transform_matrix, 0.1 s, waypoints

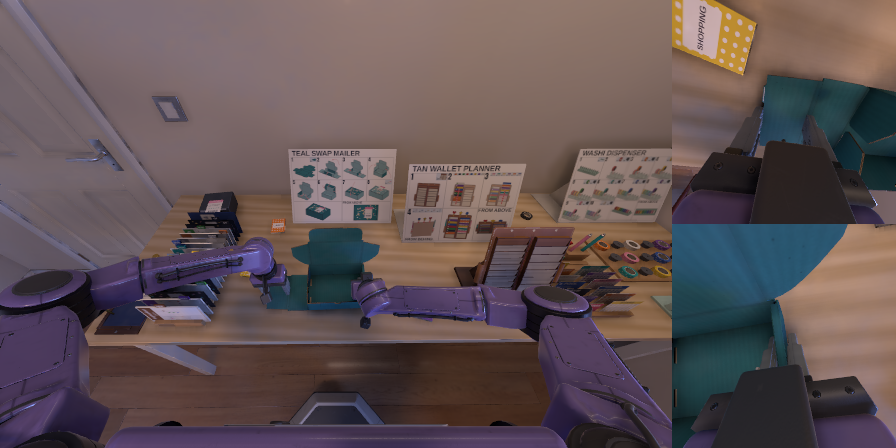R 489 -91 23, 62 1 -78, 5 -100 2, 14. L 460 193 22, 0 -6 -100, 5 -100 6, 58. Base. Head 0 48. Camera 128 1 714, 67 0 -74, 0 -100 0
right matrix: 0.780 0.046 0.624 0.489 0.050 -0.999 0.011 -0.091 0.624 0.023 -0.781 0.023; gripper: 0.014
left matrix: 0.999 0.048 0.004 0.460 0.048 -0.997 -0.058 0.193 0.001 0.058 -0.998 0.022; gripper: 0.058
base: 0.000 0.000 0.000
head: 0.000 0.836

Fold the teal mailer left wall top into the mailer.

right matrix: 0.770 0.051 0.636 0.489 0.056 -0.998 0.011 -0.089 0.636 0.027 -0.771 0.019; gripper: 0.010
left matrix: 0.999 0.048 0.002 0.460 0.048 -0.995 -0.087 0.179 -0.003 0.087 -0.996 0.048; gripper: 0.056
head: -0.001 0.835
